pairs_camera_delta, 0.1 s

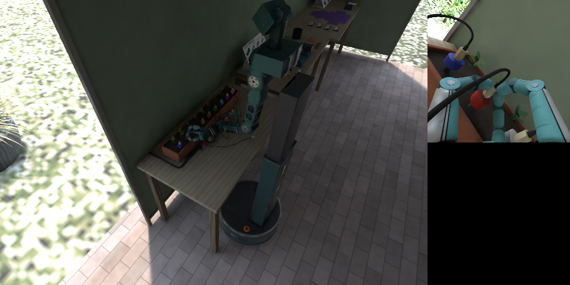R -185 -72 1698, -99 -9 8, 12 -90 43, 6, tips 0 -20 138, 5 3 135, -8 4 135. Base. Camera 2154, -1 -68 -73

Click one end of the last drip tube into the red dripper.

position x=+0 y=+9 z=+10 rotation rx=-0.1 ry=+0.5 rz=-0.5 grip=+7 thumb thumb_x=+0 thumb_y=+28 thumb_z=-21 index index_x=-22 index_y=-13 index_z=-26 middle middle_x=+23 middle_y=-13 middle_z=-26 | base forward=+0 left=+0 turn_left=+0.0
